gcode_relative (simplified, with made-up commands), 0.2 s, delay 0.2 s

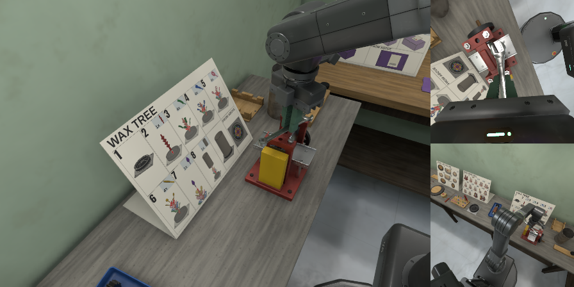R 455 -136 216, 0 0 -100, -92 38 0, 13. Camera 326 355 626, 42 -59 -69, -84 -54 -5

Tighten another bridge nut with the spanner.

G91 G1 X-5.5 Y24.8 Z-6.1 A0.3 B0.2 C21.3 S0.0
